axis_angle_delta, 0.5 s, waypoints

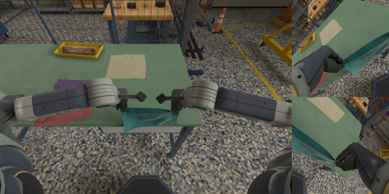R 416 -127 972, -8 0 -100, 100 5 -8, 0, tips 15 35 125, 22 50 126, 4 51 126, -13 47 122, -27 49 109. L 416 95 977, -9 0 -100, -99 5 9, 0, tips 14 -40 125, 21 -48 125, 4 -50 126, -12 -47 122, -28 -49 109. Base. Head 0 52. Camera 108 0 1454, 61 0 -79, 0 -100 0

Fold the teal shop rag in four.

right position: 3.1 0.0 -2.6; rotation: 0.09 1.00 -0.01 0.2; thumb: 0.2 1.5 -0.5; index: -0.1 -0.9 -0.3; middle: 0.0 -0.4 -0.2; ring: 0.0 0.0 0.0; little: 0.0 0.0 0.0
left position: 3.3 0.0 -2.6; rotation: 0.04 0.98 -0.21 0.2; thumb: 0.2 -1.2 -0.4; index: -0.1 0.6 -0.2; middle: 0.0 0.3 -0.1; ring: 0.0 -0.1 0.0
base: 0.0 0.0 0.0
